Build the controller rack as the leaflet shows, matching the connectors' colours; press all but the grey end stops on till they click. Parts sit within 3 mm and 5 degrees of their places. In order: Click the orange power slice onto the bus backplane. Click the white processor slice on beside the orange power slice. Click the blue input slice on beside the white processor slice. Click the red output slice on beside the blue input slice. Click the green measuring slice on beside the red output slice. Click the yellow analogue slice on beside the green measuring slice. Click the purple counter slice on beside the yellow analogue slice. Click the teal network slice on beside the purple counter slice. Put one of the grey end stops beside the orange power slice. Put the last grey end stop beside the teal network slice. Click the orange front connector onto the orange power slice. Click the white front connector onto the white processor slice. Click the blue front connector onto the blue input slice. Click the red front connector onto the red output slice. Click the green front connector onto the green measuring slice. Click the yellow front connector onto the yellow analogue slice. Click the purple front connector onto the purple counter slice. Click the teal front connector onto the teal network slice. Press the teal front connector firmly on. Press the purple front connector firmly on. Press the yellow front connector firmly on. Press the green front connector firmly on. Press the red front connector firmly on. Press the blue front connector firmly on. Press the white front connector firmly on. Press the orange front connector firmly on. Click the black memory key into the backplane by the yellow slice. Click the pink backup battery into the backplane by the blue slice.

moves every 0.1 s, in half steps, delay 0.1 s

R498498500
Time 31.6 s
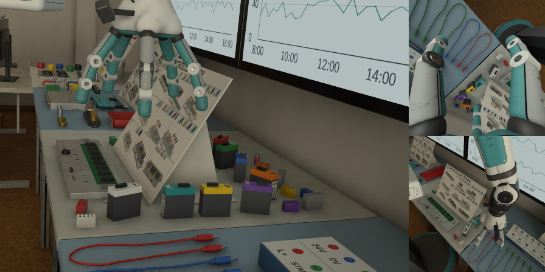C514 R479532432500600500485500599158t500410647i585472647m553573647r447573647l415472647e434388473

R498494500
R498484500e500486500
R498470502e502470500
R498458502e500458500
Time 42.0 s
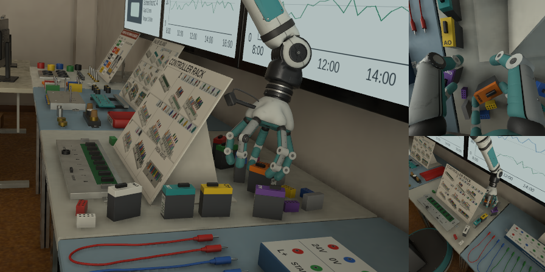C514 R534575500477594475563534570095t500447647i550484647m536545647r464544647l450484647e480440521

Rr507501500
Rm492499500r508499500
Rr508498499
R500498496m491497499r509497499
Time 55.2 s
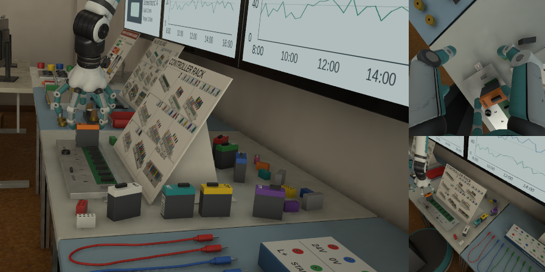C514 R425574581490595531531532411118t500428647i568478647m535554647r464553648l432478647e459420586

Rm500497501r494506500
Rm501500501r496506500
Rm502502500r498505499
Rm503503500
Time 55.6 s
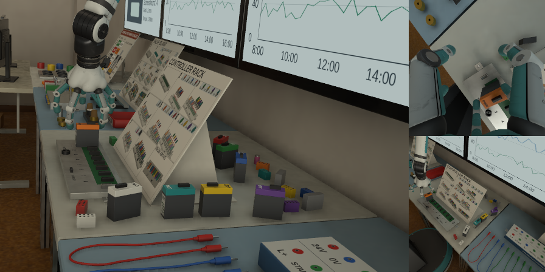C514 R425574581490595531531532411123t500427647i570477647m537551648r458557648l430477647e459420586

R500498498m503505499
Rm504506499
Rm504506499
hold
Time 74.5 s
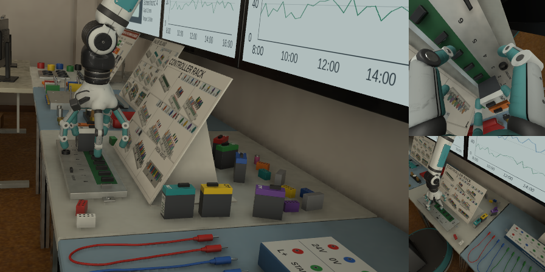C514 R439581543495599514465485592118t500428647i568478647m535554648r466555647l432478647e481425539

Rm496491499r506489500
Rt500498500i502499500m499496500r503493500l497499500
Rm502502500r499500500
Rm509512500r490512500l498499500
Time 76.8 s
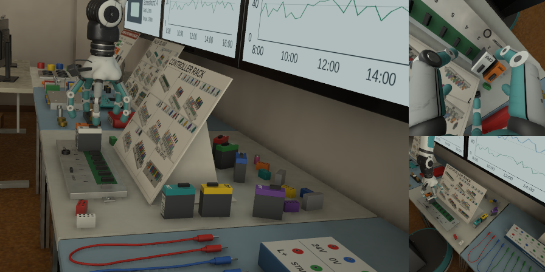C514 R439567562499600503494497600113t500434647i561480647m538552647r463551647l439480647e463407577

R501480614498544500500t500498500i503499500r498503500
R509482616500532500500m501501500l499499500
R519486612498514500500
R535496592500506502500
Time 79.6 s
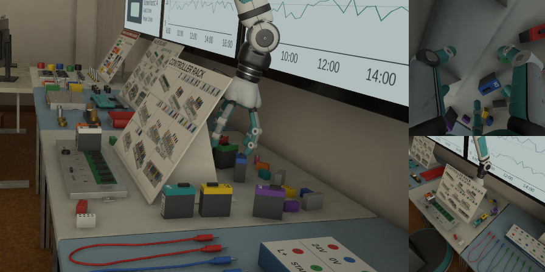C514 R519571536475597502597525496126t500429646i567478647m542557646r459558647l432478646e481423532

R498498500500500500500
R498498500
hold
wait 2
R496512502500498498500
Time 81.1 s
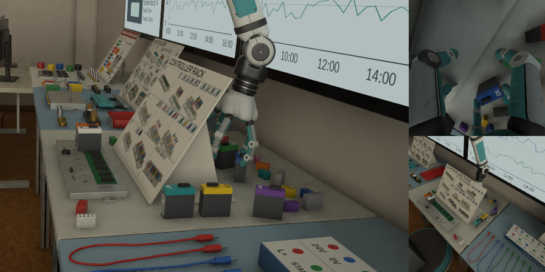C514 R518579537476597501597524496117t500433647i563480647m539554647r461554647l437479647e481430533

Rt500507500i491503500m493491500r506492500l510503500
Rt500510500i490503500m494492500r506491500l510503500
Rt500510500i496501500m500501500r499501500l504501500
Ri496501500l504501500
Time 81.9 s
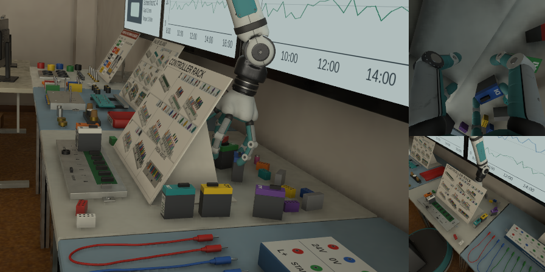C514 R518579537476597501597524496097t500442646i548485646m535543646r465544646l453485646e481430533

Rt500509499i487504497m485487497r515487497l513504497
R498492500t500497501i513496503m499508502r503508502l486495503
R498484500i518494504m500513502r503513502
R500474500m499514501r504514501
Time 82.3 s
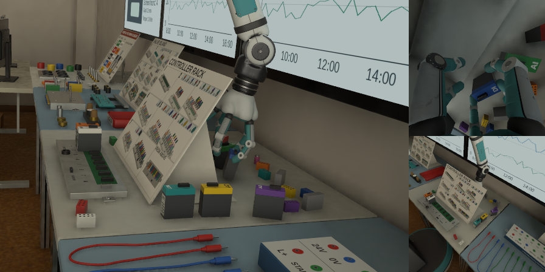C514 R518578537476597501597524496085t500450646i539487645m535536646r465537646l461487645e481430533

R500468498m497509500r504507500
R498478498m494506500r505504500
Rm492503500r505501500l499500500
R498498500m492501500r506499500
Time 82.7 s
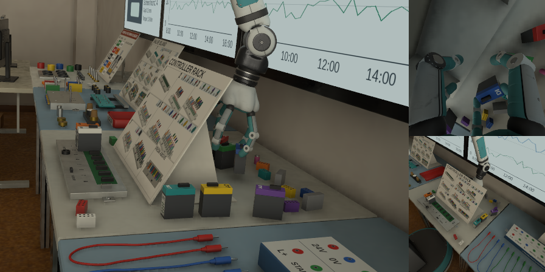C514 R518574537476597501597524496100t500446647i550484646m536549647r466548647l450483646e481425533

Rm492498500r507497500
Rm491497500r508496499
Rm491495500r508495499
R504492490502496498500m490495499r509495499
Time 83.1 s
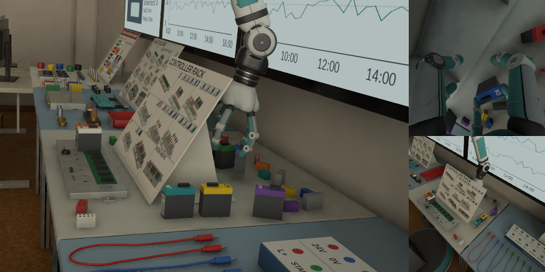C514 R518574537476597501597524496099t500446647i551484646m535549647r465548647l450483646e481425533

R512484476504488496500m490494499r510495499
R529484454506478492500m489494499r510495499
R545490429508464488500m489494499r511495499
R557498409508452488500m488494499r512495499
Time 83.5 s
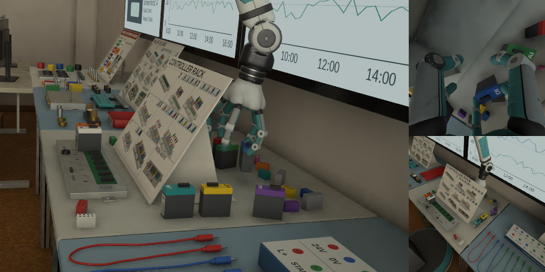C514 R523571530480598502598520510096t500446647i551484646m534546647r465545647l450483646e481423529

R563504397508446490500
R559504393508444492500m488495498r513495499
R547502391508444492500m487496498r514495498
R525492394508446494500
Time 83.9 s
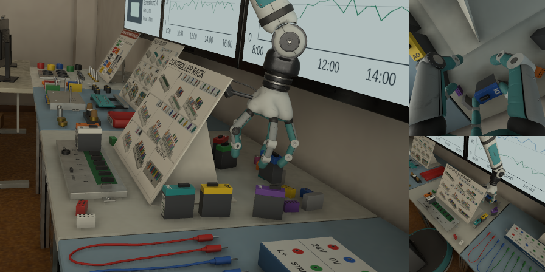C514 R537572507486599502586511549094t500446647i551484646m534543647r465544647l449484646e481431517

R497478400508450494500m486497498r515496498
R471466408506456492500
R449460417504462492500m485497498r516496498
R435456427502466492500m484497498
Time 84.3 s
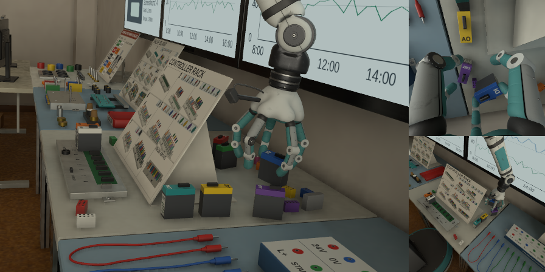C514 R535567486489599504563504577093t500446647i551484646m534543647r466543647l449484646e478430504

R427456433500470492500r517497498
R419458437500470494500
R409462441500470496500m483498498r518497498
R401466455500470496500
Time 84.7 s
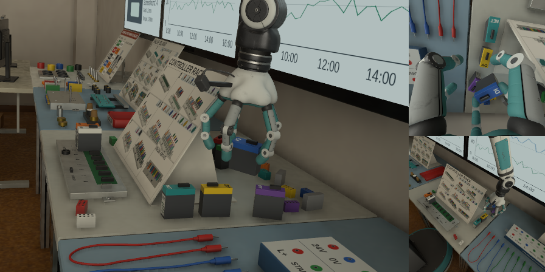C514 R519559471494600503543500590093t500446647i551484646m534543647r466543647l449484646e473412493

R394468477500472496500m482498498r519497498
R392474499498474496500
R396480515498476496500m481498497r520497497
R406486533500480498500r521497497
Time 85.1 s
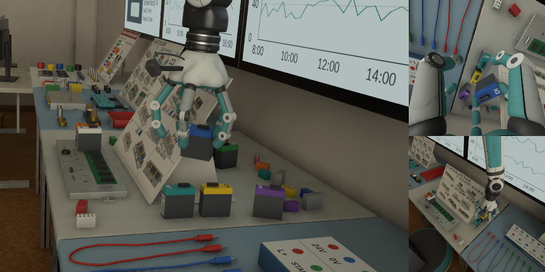C514 R496553466498600502523499597093t500446647i551484646m534543647r466543647l449484646e464398486

R417494547500486500500m480498497
R423504567498486500500
R425512587498484498500m479498497r522496497
R425516601500480498500m478498497
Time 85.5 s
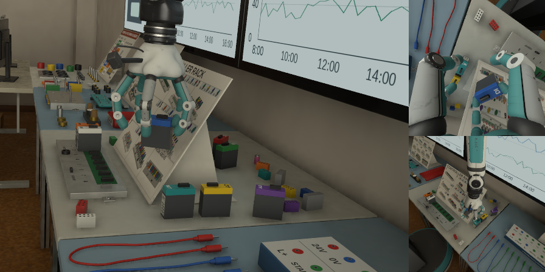C514 R478553478499600500511500599093t500446647i551484646m534543647r466544647l449484646e461390487

R427520607500478500500r523496497
R431522609500476500500m477497496
R433524609500474498500r524496496
R437524605498474498500
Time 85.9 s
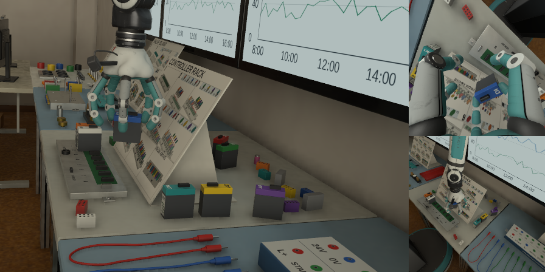C514 R463558501500600499493501600093t500446647i551484646m534544647r466544647l449484646e468392497

R441524601494478498500m476497496
R445524593492480498500r525496495
R453522577490482498500m475497496
R461518564488484496500r526496495
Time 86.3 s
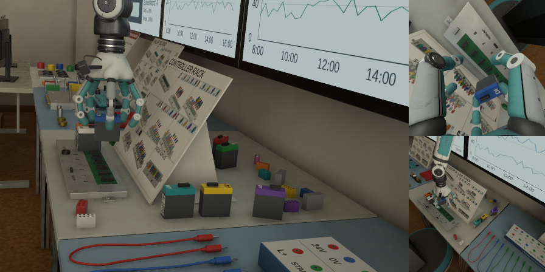C514 R450563523502600494476506597093t500446647i551484646m534544647r466544647l449484646e477402522

R463520558488486498500m474497496r526496495
R465524554488488498500
R469526546490488498500m473497495r527496495
R480524532
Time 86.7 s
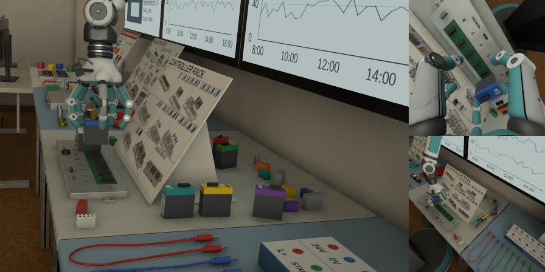C514 R443568535505599484466517593094t500446647i551484646m534544647r466544647l449484646e475411554

R488518518500496500500
R494508504m472496494r528496494
hold
Rm471495494r529495494
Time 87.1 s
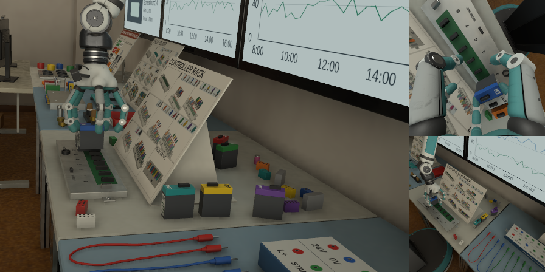C514 R441572539506598483464518591094t500446647i551484646m534544647r466544647l449484646e472416566

hold
hold
R500504502m470495494r530495494
R500510504500500502500
R500508502m469495493r531495493
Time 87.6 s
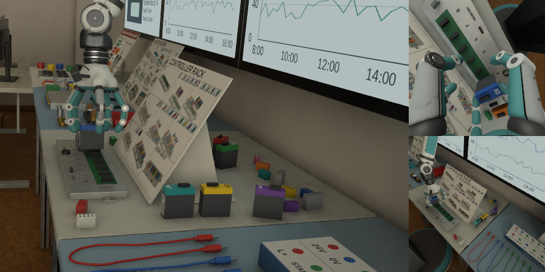C514 R441572539506598483464518592093t500446647i551484646m534544647r466543647l449484646e472416566

R498506498
R498506498
R498506498m468494493r532495493
R498506498
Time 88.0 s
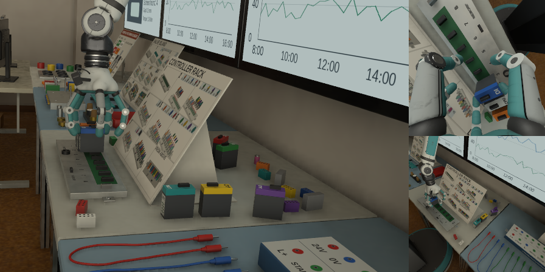C514 R441574539505598483464518591093t500446647i551484646m534544647r466544647l449484646e472418567

R500504498m467494493
Rr533495492
hold
Rm466494492
Rr534495492
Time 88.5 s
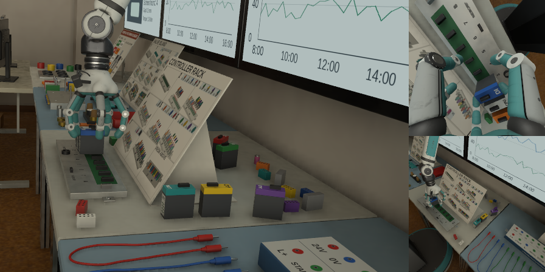C514 R441575539505598483464518591093t500446647i551484646m534544646r467544647l449484646e472419567

Rm465494492
hold
Rr535495491
Rm464493491
R498500498r535494491
R500504498m463493491r536494491
R500508500
R500512500m462493491
R500516498
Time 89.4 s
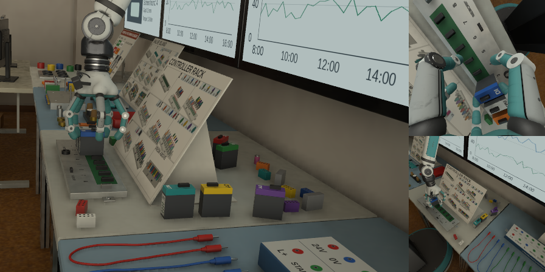C514 R441576540505598483463517591093t500446647i551484646m534544646r467543646l449484646e472420567

R500520498m462493491r537495491
R502520498m461494491
R502518496m460495491
R502514496r536498492
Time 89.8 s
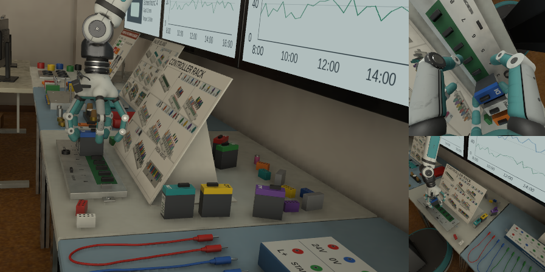C514 R441578540504599485463515592090t500446647i551484646m535541645r468541645l449484646e472421565

R500504496
R500494496m459497492r537499493
R500490496r537499493
R500488498m458496491
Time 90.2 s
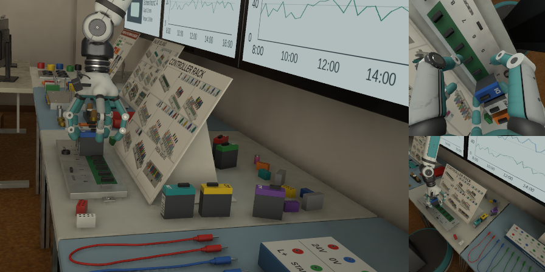C514 R441577540504599484464516592092t500446647i551484646m535542647r468543646l449484646e473421565

R500490498
Rm457494489r537497491
hold
Rm457492488
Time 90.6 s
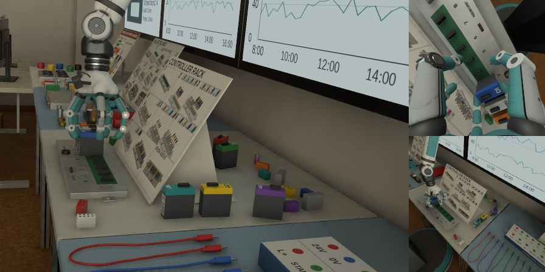C514 R441576540505598482464518591094t500446647i551484646m536544648r468544648l449484646e472420567

Rr537496490
Rm457491487
Rt500498500i502499500m457493487r535498490l498499500
R500498496i503499500m458493487l497499500
R502500492i502499500l498499500
R502498490t500496500i504499500m459495488r533501491l496499500
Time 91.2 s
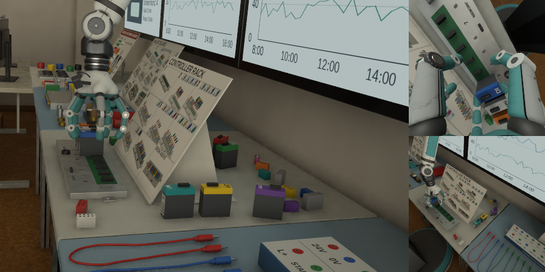C514 R441576539505598482464519591095t500445647i552483646m535544647r468545647l448483646e471420567

R504498490t500498500i502500500m459493488r534499491l498500500
R504498490t500495500i505499500m461494489r532500492l495499500
R504496492t500498500i502499500m461492489r533497492l498499500
R504496492t500495500i505498500m462493490r530499493l495498500
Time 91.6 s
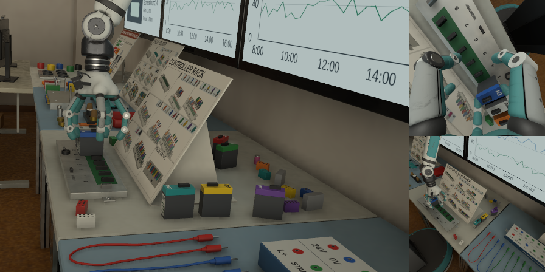C514 R441576538505598483464518591103t500442647i555482646m534550646r467550646l445482646e473420564

R504496490t500498500i502499500m462491490r531496493l498499500
R504496490t500495500i505498500m464492491r529498494l495498500
R506496490t500499500i502499500m464490491r530496494l498499500
R506494490t500496500i505499500m465491493r528498496l495499500
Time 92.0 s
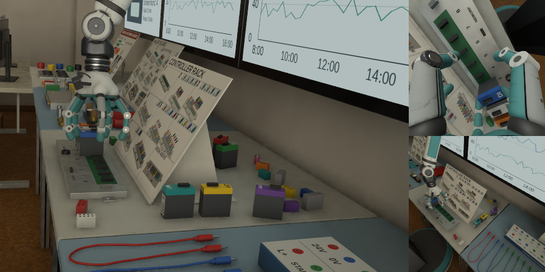C514 R442576537505598483463518591111t500438647i559481646m534555646r466555646l441481646e474420562

R506494490t500499500i502500500m465489493r529495496l498500500
R506494490t500495500i504499500m468488495r527496497l496499500
R506496490t500493500i506498500m471489496r524497498l494498500
R504496492i506498500m472488497r523496499l494498500
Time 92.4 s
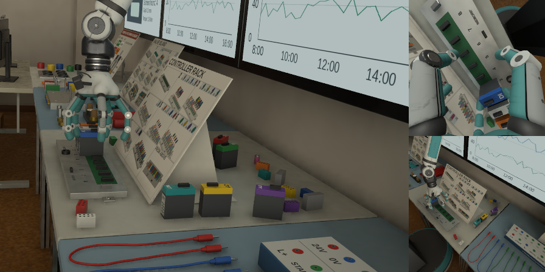C514 R442576535505598482463518591120t500435647i562480647m534561646r466560646l438480647e475420560

Rm473487498r521495499
Rm474486498r520494499
Rm475485498r519493499
Rm476484498r518492499
